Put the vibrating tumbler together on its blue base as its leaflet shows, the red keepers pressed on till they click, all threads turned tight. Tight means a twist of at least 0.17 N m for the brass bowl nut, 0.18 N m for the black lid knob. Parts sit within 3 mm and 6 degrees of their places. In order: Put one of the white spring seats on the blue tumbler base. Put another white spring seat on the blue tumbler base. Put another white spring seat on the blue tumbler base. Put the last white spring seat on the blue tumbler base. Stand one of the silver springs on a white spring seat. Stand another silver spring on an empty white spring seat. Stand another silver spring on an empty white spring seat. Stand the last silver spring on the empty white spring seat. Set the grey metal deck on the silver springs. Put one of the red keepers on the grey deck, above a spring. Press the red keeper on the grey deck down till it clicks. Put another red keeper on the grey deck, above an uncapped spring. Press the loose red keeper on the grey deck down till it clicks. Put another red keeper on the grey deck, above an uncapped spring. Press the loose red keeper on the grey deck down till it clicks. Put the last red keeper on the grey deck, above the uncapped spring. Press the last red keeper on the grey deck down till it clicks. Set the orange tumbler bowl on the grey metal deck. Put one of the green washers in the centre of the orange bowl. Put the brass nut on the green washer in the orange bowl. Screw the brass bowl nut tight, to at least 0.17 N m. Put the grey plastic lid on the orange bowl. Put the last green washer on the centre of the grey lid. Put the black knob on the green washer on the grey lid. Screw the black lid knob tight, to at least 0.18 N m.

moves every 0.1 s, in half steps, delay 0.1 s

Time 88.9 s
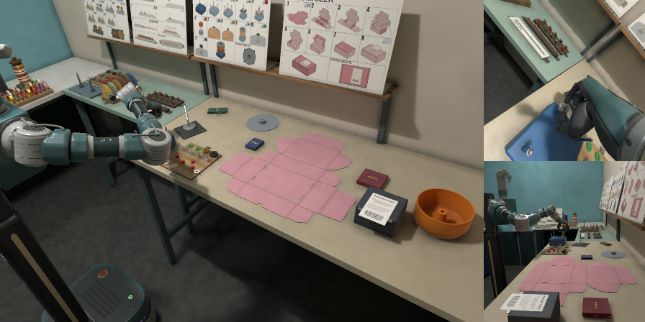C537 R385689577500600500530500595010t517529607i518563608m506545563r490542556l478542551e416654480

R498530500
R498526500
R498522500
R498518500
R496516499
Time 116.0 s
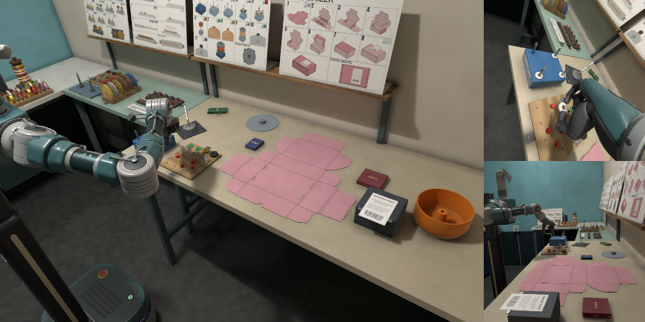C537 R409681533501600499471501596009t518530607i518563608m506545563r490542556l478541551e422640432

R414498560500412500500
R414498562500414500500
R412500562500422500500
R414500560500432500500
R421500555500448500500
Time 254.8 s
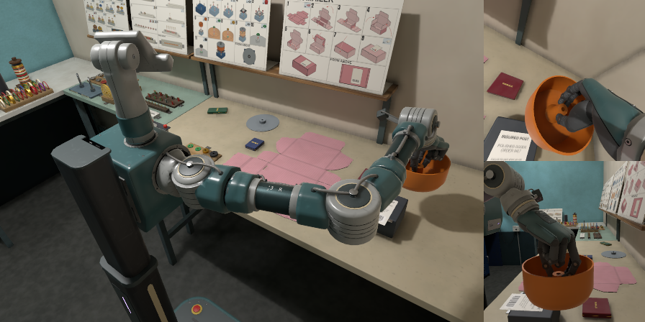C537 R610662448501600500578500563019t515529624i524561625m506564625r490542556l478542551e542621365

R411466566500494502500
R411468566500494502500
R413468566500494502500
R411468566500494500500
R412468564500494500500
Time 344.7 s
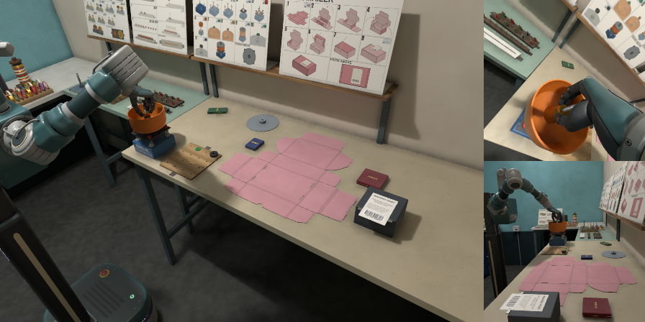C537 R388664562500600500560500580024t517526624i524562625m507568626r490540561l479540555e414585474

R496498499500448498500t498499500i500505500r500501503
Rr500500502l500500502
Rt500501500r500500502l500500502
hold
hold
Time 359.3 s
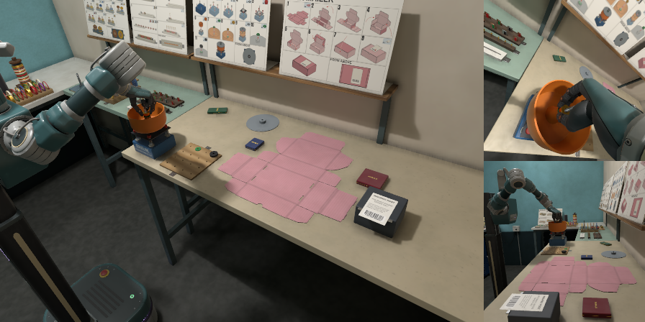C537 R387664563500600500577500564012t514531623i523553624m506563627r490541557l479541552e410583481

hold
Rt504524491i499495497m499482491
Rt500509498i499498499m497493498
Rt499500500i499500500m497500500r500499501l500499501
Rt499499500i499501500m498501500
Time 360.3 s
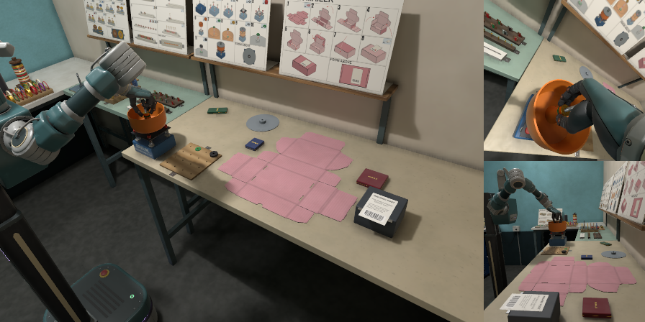C537 R388665562500600499572501570025t514525623i524562624m506569626r490541558l478541553e411583479

R496498497500430500500t501500501i500509501m501499499
R494500499502432498500i500502501r500500505l500500503e528524448
R496500501502456498500i500498500r500500504l500500502
R496498501l500500502
Rr500500502
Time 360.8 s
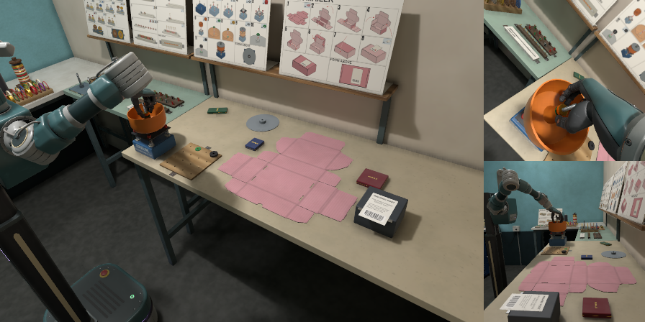C537 R388665562500600500535500594029t515525624i524569625m507568625r490540565l478540558e416587470

hold
R498500500500500500500l500499501
hold
Rt500504500i500496500m500495500
hold
R496498499t500499500i500496500
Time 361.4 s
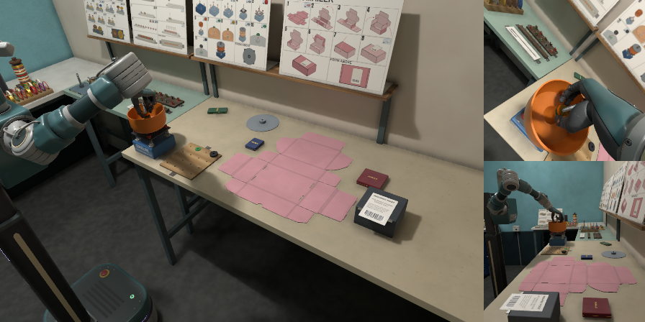C537 R387665562500600500535500594024t515526625i524566625m507565625r490540566l478539560e416587470

Rt500499500i500496500m500495500
Ri500496500m500495500
R496500499i500496500m499500500
Ri500495500
Ri500495500
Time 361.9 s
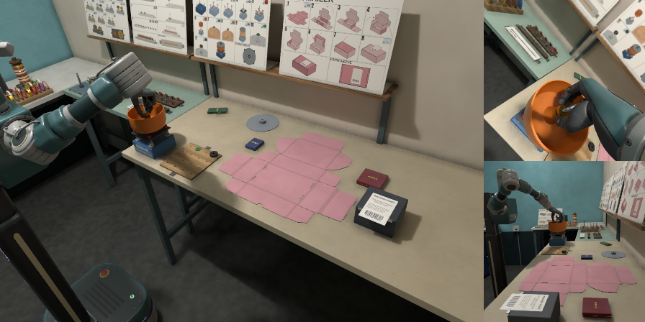C537 R387665562500600500535500594022t515525625i524560625m506563626r490540566l478539560e416587470

R498500500500520500500i500495500
R498500500500552500500t500507499i499498499m500497499
R498500500500558500500t501516496i498494497m500493497r500500497l501501498e477482543
R498500500500534500500t501518495i498493497m500492497
Rt501518495i499492497m500490496r500500497l501501497
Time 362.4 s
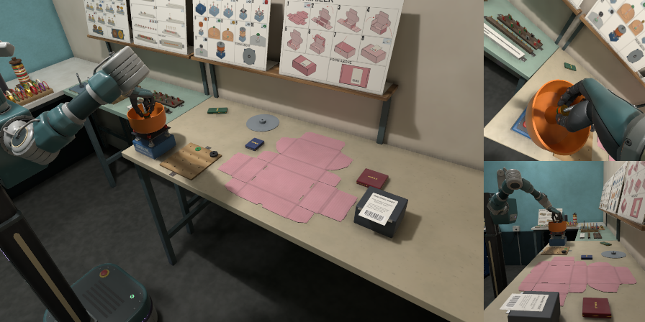C537 R387665562500600500562500578015t515529624i523556625m506563625r490540564l479540558e413584476

R500498498t502520493i499491496m500488495r500500497
Rt502523492i498490496m500487494r500500497l500500498
R498498500500508498500t502527489i497488495m499484493r500500497l500500498
R500498500500522500500t502530487i497487494m499483492r500500497l500500498
R500498498500526500500l500501498
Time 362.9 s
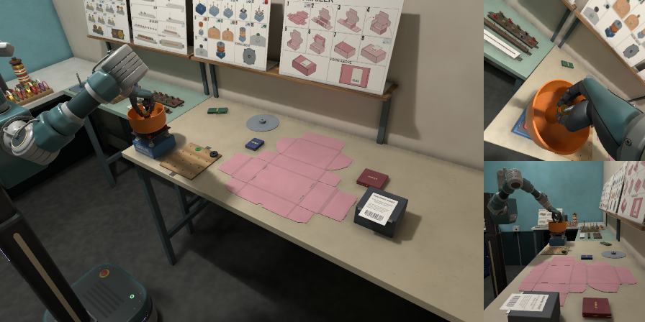C537 R387665562500600500568500574012t516531623i524554624m506563625r490540560l479540555e412584478

R500498498t502531487i497487495m499480491r500501497l500501498
Rt503531487i497489496l500501498
hold
Ri497492496m500479490r499501499l500501498
Rt502516495i498496499m500489496r500501500l500500499
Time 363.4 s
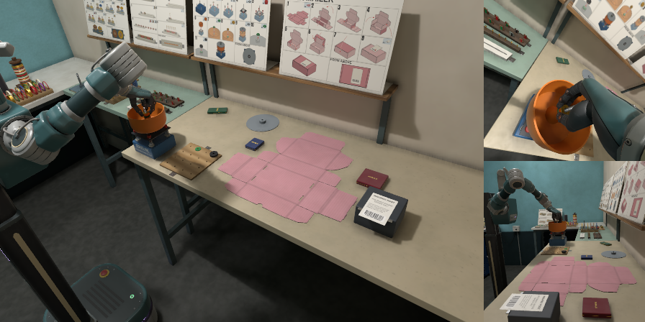C537 R387665562500600500572500569010t515531624i524551623m506563625r490541557l478541552e411583480

Rt500499500i500501500m499500500r500500501l500500501
Rm498501500
Rt500499500i500501500m500501500r500499500
R501500496498500500500t500499500i500502500m500502500
Rt500498500i500503500m500502500
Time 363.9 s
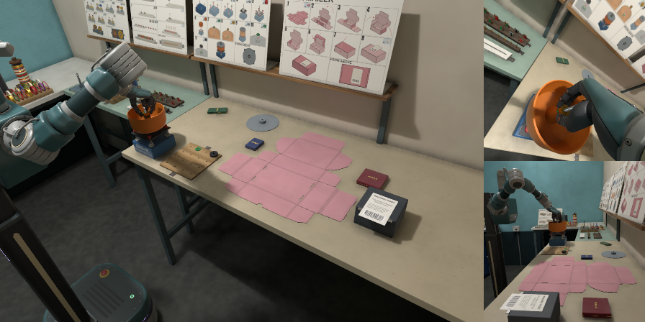C537 R387664562500600500572500569016t515529624i524553624m505565626r490541557l478541553e411583480

R502500498498486500500t500494500i502513500m500506499r500500502l501499502
R503500496500462500500t500495500i500516500m501504499r500501505l500498503e517510468
R501500496500444500500t500498500i499517500m501501499r500500505l500500503
R496498497500438498500i498506501m501499500l500499504
R494498501500450498500i499500501r499500502l501499504
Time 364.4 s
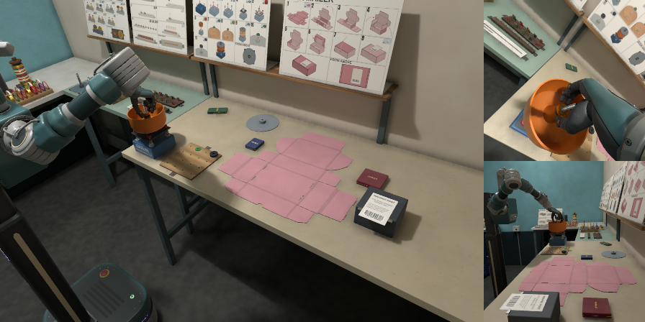C537 R388665562500600499546501589031t514524624i524572624m506569625r491541562l478540556e416586472

R496498501502474500500r499500502
Rt500501500i500498500r500500502
Rr500500502
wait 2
Rt500501500i500499500m500497500
Rt500504500i500497500m500495500
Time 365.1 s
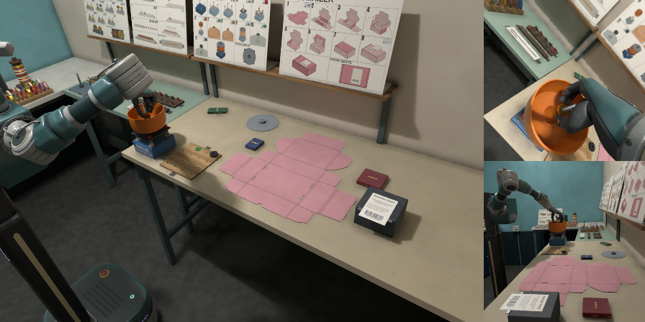C537 R388665562500600500535500594028t515525624i524569625m506568625r490541565l479539559e417588469

Rm500495500
Rt500499500i500497500m500495500
Ri500497500m500495500
Ri500497500m500499500
R496500499i500497500
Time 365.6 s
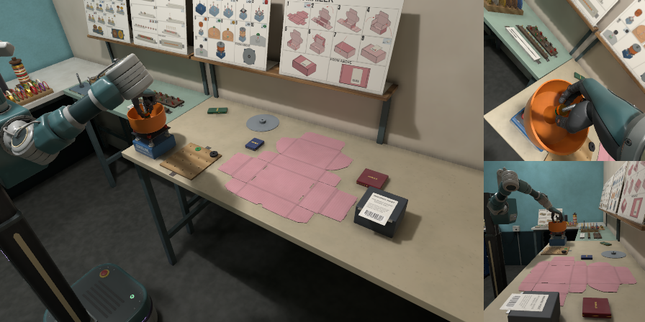C537 R388665562500600500535500594023t515525624i524564625m506562626r490541565l479539559e417588469

R496500499498506500500i500497500m500501499
R496500499498536500500i500496500e484484528
R496500501500560500500
R496498501502548498500t501505499i499499499m500498499
Rt502519495i498493497m499491497r500500498l500500498
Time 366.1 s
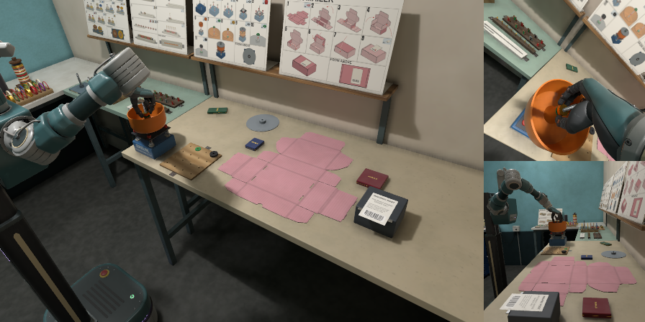C537 R387665562500600500561500579021t515525624i524560625m506563625r490541565l479539559e413585476

Rt503530489i498488495m499486494r500500497
Rt503527490l501500497
R498500500498504500500t502529489i498487495m499485493r500500497
R500498500498524500500t502529488r500500497l501501497
R500498498500540500500t502531488i497486495m500482492e479486535
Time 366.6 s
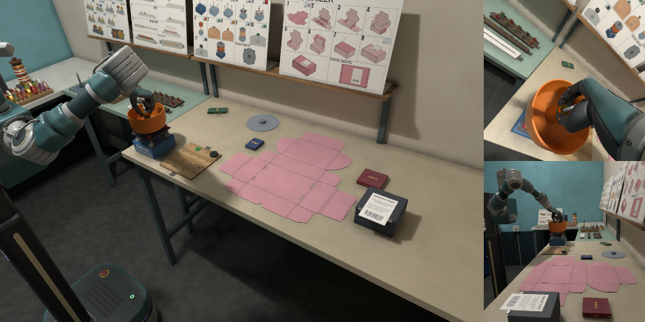C537 R387665562500600500567500574014t516531623i523557624m505562625r490541561l479539556e412584478

R500500498500532500500r500500497l500500498
Rt503531487m499481491l500500498
R501500496500504500500
Rr500501498l500501498
R501500496
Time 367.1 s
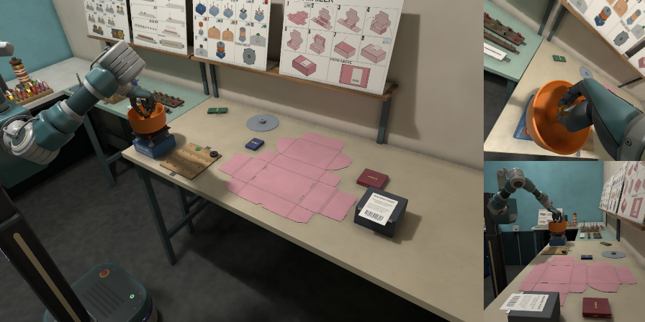C537 R387664563500600501577500564014t514530623i523556624m503562625r490541558l479540553e410582481

R501500496498504498500
R501500496498516500500m502481491r500501499l500501499
R501500496498528500500
R501500496498522500500
Rr499501499
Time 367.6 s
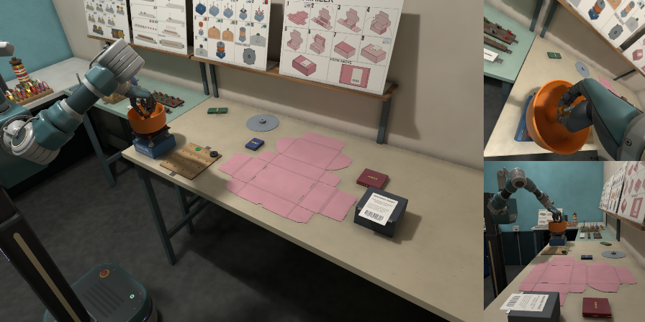C537 R387664563500600500584500554014t512530623i522556624m506563625r490542556l478541551e408582485

R501500494500504500500
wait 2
Rt505524491i499491496m500484493
Rt502508498i500497499m500494498
R501502496t500499500i500501500m499500500
Rt500499500i499501500m499501500
Rt500499500i499502500m499502500
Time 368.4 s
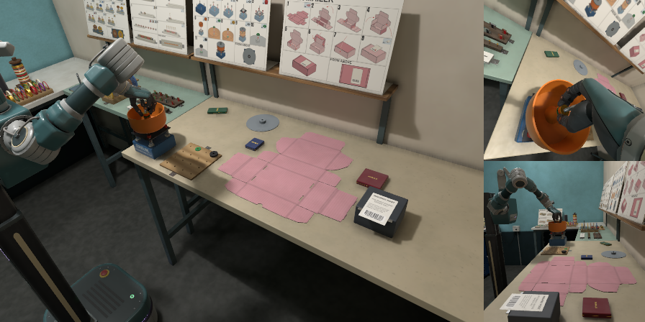C537 R387664562500600500585500552018t512528624i523557624m506564626r490543556l478541551e408582485

R498500498498494500500t499499500i499502500m500502500
R496500499498462500500t500496500i500506500m500505500r500499501l500499501
R496500499500430500500t501497500i500508500m500503499r501497503l500499504e533518440
R496500497500412500500t502498500i501508500r500498506l500499503
R496498497500412498500t502501501i501504501r500499504l501499505e534526430
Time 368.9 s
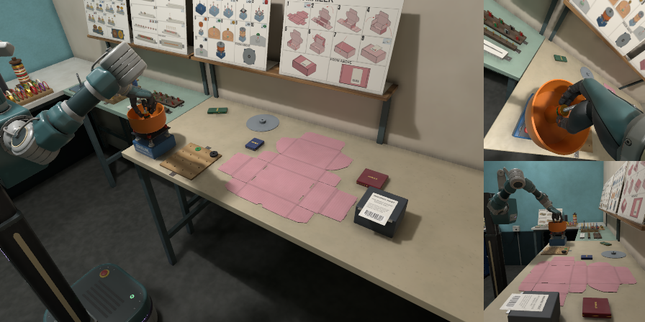C537 R388665562500600499564501577028t513524624i523565624m506568625r490540558l478540553e414585475

R496498501502442498500r500500503l501499504
R496496501t501501500m501500500r500500502l501499504
Rr500500502
Rr500500502
Rr500500502l500500501
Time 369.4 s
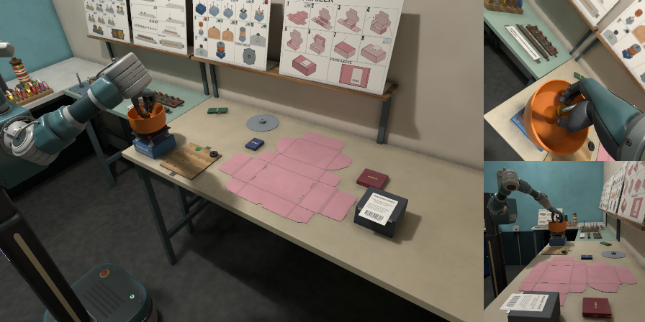C537 R387665562500600500535500594028t514525624i524568625m507568625r490540563l479539559e416587470

R498500500i500501500r500500502
Rt500504500i500495500m500496500r500500502
hold
Rt500499500i500495500m500496500
Ri500495500m500496501
Ri500495500m500496501
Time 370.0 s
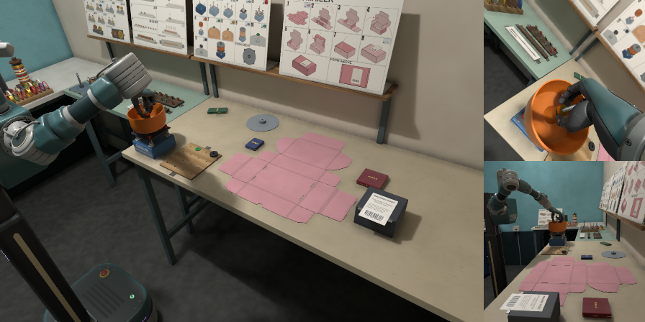C537 R387665562500600500535500594023t514525624i524563625m507564625r490540566l478539559e416587470

Ri500494500m500495500
Ri500494500m500500499
Ri500494500
R496500499500518500500t501508499i499496498m499495498
R496500499500552500500t502519495i498492496m499489496r500500497l501500498
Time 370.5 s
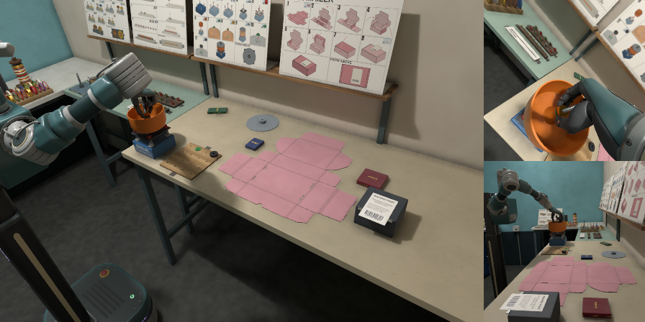C537 R387665562500600500536500593021t514524624i524556626m507563625r490540566l478539559e416587471

R496500499500558500500t502517496i498493496m499490497e477480545
R498498500500534500500t503519495i498491496m500489496r500500497l501500497
Rt502520494i498492496m500486494r500500497l501500497
Rt502521493i498492497m499485493r500500497
Rt502524491i497491496m499483492r500500497l500500498
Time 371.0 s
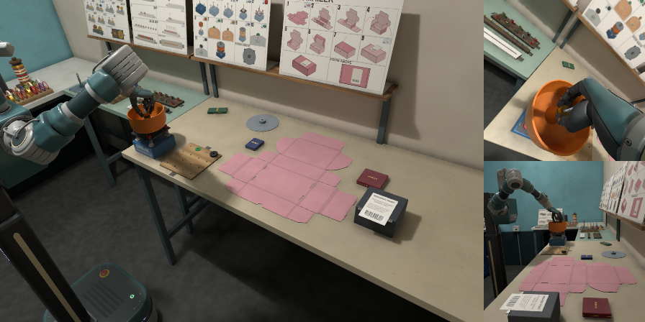C537 R387665562500600500562500578014t516529624i524554624m507562626r490540562l479539556e413584477

R498498498500512500500t502529489i497488495m498481491r500500497l500500498
R500498498500534500500t502530488m499480490l500500498
R500500498498540500500t502531487i497486494m498478489r500501498l500501498
R500500498498524498500t502531487m499477489r500501498l500501498
Ri497489496
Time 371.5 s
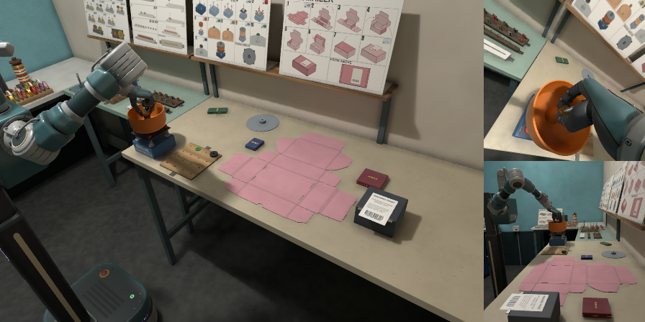C537 R387665563500600500576500564012t514530624i523551624m511562626r490540558l479540553e410583482

hold
Rt505532486i499492497m495475487r499501499l500501499
Rt503517495i500496498m498487495r500501500
Rt499500500i500500499m501500500r500500501l500500501
Rt500499500i500501500m501501500r500499501l500499501
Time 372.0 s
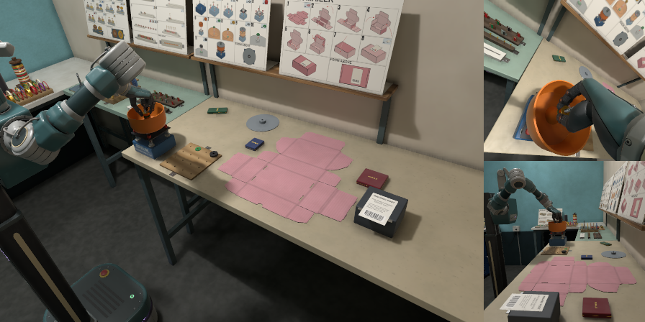C537 R387664563500600500577500564013t513529624i523551624m509563627r490541557l478541551e410583482

Rt499499500i500501500m501501500
Rt500498500i500502500m500501500
Ri499502499m500502499
R503500494500478500500t501494500i499514501m499506499r500500502l501500502
R503500490498442500500t501496500i500518501m498505498r500501504e530516444
R504498488498414500500t501499500i500519501m498503499r500501505l501499505e538524423
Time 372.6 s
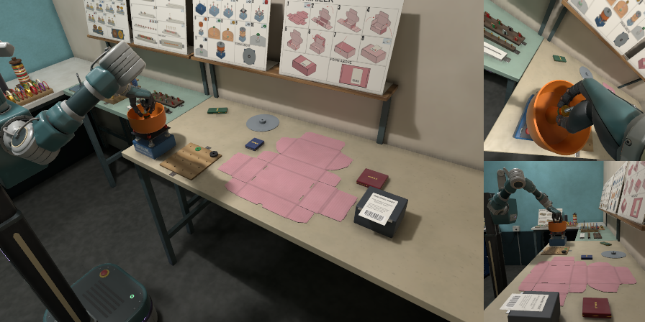C537 R387665562500600500570500571025t514524624i523560624m509568626r490540559l478540553e413584477

R499496494500404500500i500507501m498499500r500499504e535532424
R496498499502422500500t501502500i501500500r500499503l500500503
R495498503502458500500i501496500r500500502l500500502
Rr500500502l500500502
Rr500500502
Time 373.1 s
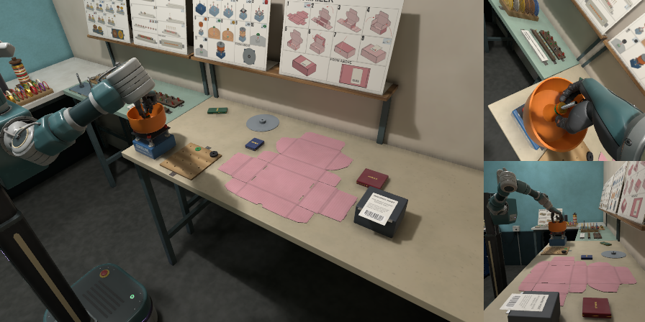C537 R388664561500600499518501598029t515525624i524569625m507568626r490540564l479539558e418589466

hold
Rt500504501i500497501m500494500
hold
R496500499t500504500i500496500m500494499
Rt500506500i500494500m500499500
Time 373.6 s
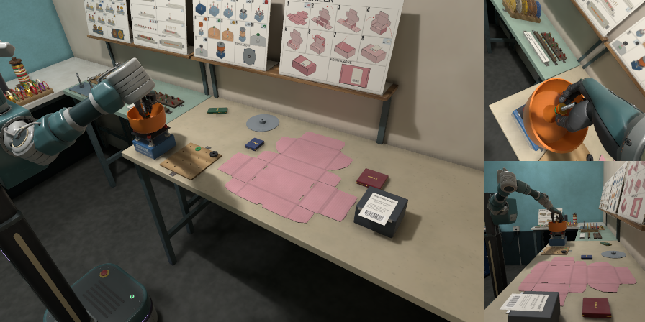C537 R388664561500600500518500598023t515528625i524566626m507564626r490540566l479539559e418589466

Rt500501500i500494500
Ri500495500
Rt501509497i499497498m499495498
Rt502523492i498491496m499489495r500501498l500500498
R496500497500516500500t503528490i498489496m499487494r500500497l501500497
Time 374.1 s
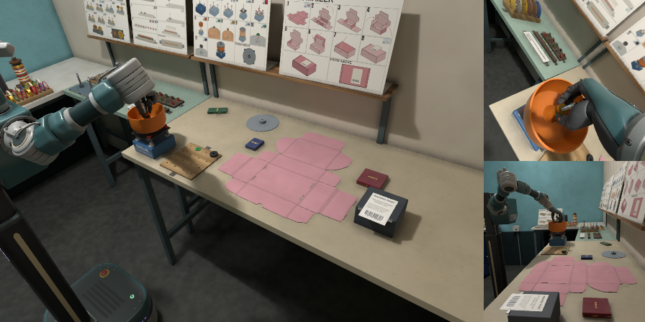C537 R388665561500600500518501598018t515530624i524562625m506563625r490540565l479539559e418589466

R498498500500540500500i498488496e489482523
R498498502500546498500m500487495r500500497l501501497
R498498502500526498500i497487495m500486494r500500497
Rt507529488i497486494m500485493l500500498
R500498498500502500500t508532486i496485494m499483492r500500497l500500498
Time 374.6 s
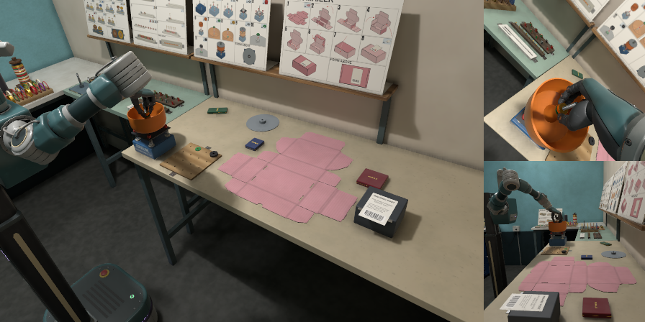C537 R388665561500600500541500591015t512532624i525561625m506563625r490540561l479540555e416587470

Rt509534485i496484494m499482492l500500498
Rr500501497l500501498
R500498500500512500500t509533485l500501498
R500498500500534500500
R498498500500540500500t510533485i496483493r499501499l500501499
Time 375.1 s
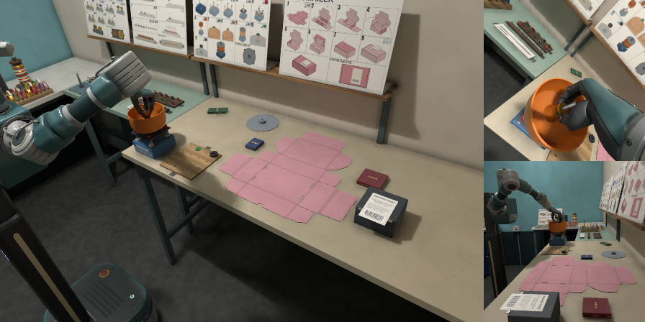C537 R388664561500600500551500586015t511532624i525561625m507563625r491541557l479541552e415586472

hold
hold
Rt515534485i496485494m499481491r500501499
hold
R500498498498506498500
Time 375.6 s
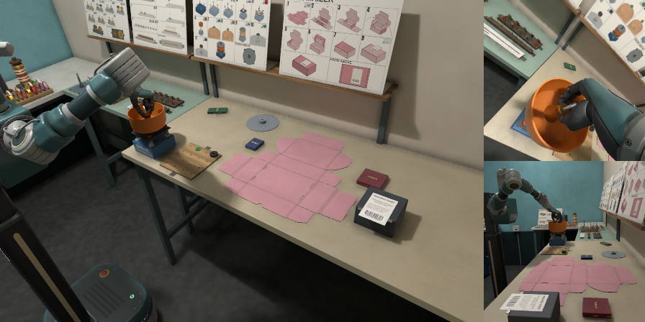C537 R387664561500600500559500581015t509532624i524560625m508563626r490542556l478542551e414585474

R500500498498526500500t516534484r500501499e485488522
R496498499500542500500i497482492m497483491
R496500499500534500500
hold
R496498499500504500500t515534484m499486494
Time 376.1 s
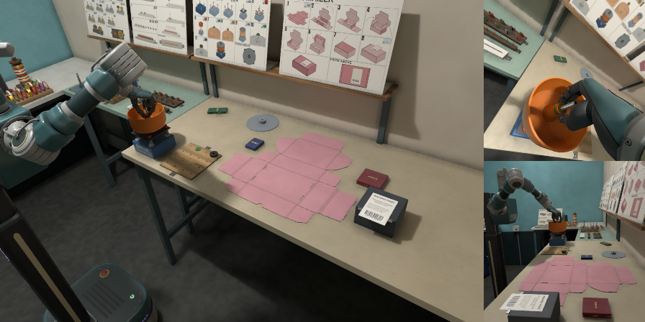C537 R388665561500600500575500566012t511533624i525563625m505557623r490543556l478542551e411583479

Ri496479491m500491496
hold
Rt511526490i496483494m500494498
Rt504509497i498494498m500498499
Rt500499500i500501500m500501500
Rt500499500i500502500
Rt501499500i500502500m500502500
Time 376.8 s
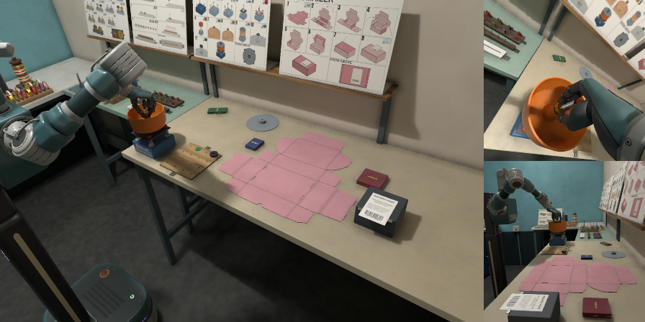C537 R388664561500600500575500566015t511531624i525564625m505558623r490543556l478542551e411583480

Rt501499500i500502500m500502500
R494498501t502494500i500505500m500506500r500499501l500499501
R494488501t503488500i499510500m501515501r500499502l500499504
R496476501t504486500i499510500m501520501r500498506l500499503
R498458500t502492500i499506500m502515501r500499504l501499506
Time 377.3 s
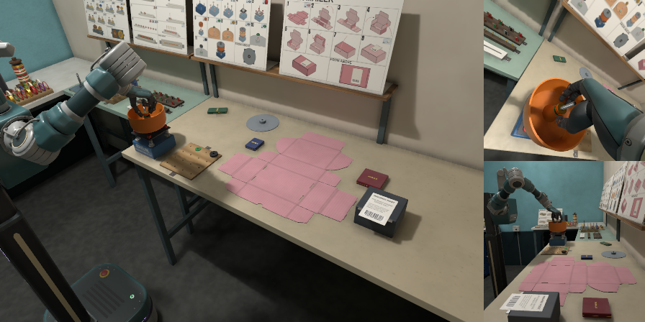C537 R388662561500600500575500566039t514520624i524574626m505573624r490541558l478540554e411582479

R498444498m501505501
R507436497500496500500m500498501r500500502l501499504e496478469
R517436496500494500500l500500502e499480464
R529450496500492500500m500498500r500500502
R533468495500492500500r500500502l500500501
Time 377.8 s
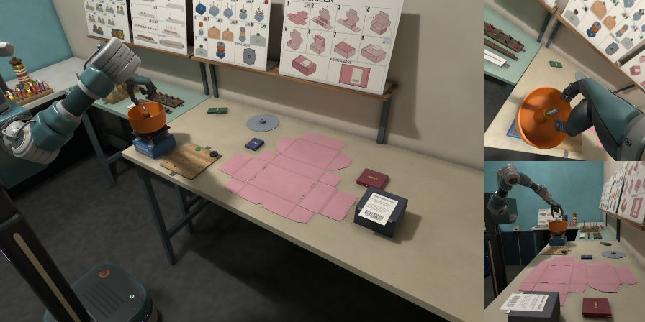C537 R391648561500600500573500569045t514517624i524576626m506576625r490541563l478539559e410578471

R529484496r500500502
R518492499500496500500r500500502
R512496500r500500502
R514496498500498500500
R527496496500496498500
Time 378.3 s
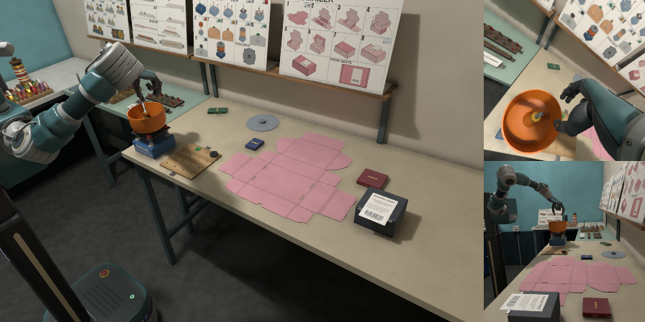C537 R398645560500600500570500571044t514517624i524576626m506576625r490541566l479539560e413579467

R542496492500492498500
R560496491500488500500
R574496491500486500500e520528459
R588496491500484500500e518530458
R596496490500484500500e518534460
